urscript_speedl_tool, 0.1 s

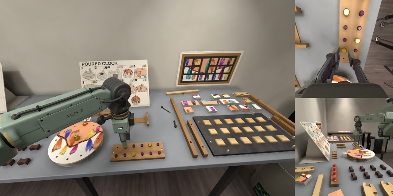R -96 435 328, 0 100 0, 11 0 -99, 25. Base. Camera 1362, 0 55 83, 100 0 0

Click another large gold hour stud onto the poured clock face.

speedl(in_tool([0.000, 0.005, 0.070, 0.00, 0.00, 0.00]), a=5)
rq_move(203)
set_base([0.000, 0.000, 0.00])
